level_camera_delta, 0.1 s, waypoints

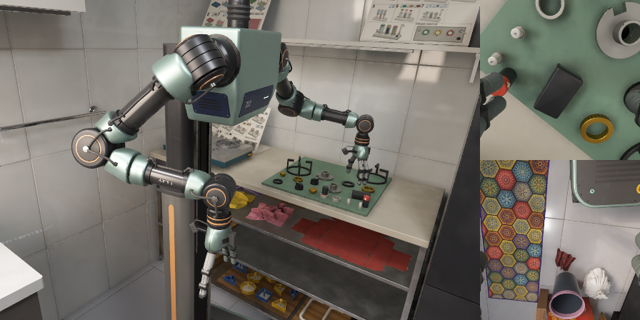R -30 578 719, 0 100 0, 42 0 91, 126, tips 0 -75 146, 12 74 147, -12 74 147. L 531 547 1356, 0 100 0, -15 0 99, 109, tips 0 69 145, 12 -57 146, -12 -57 146. Base. Camera 1446, 2 34 94, 100 -5 0

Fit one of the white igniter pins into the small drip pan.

R501500500500500500500i500500500m500500500 L501503489500495500486t500491500i500509500m500510500 B500500500
